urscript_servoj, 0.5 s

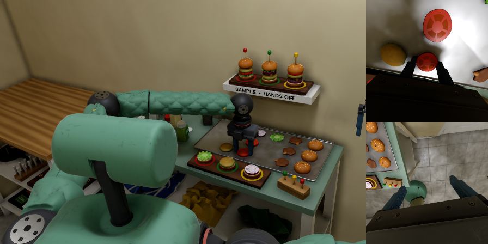R joints 144 87 -118 115 -77 112 -136, 547 -595 237, 0 0 -100, -26 -97 0, 110. L joints 99 10 -100 88 -81 81 -125, 759 -183 18, 0 0 -100, -37 -93 0, 50. Torso joints 533. Camera -365 -278 817, 83 24 -49, 21 -97 -12
servoj([2.5114, 1.5269, -2.0676, 2.0001, -1.3479, 1.9485, -2.3779]) # right
rq_move(0) # right
servoj([1.7301, 0.1672, -1.7536, 1.5367, -1.4105, 1.4140, -2.1744]) # left
rq_move(138) # left
set_torso([0.533])

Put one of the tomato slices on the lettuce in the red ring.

servoj([2.5112, 1.5277, -2.0678, 2.0016, -1.3485, 1.9480, -2.3773]) # right
servoj([1.7803, 0.2913, -1.7380, 1.6878, -1.3861, 1.4373, -2.1582]) # left
rq_move(139) # left
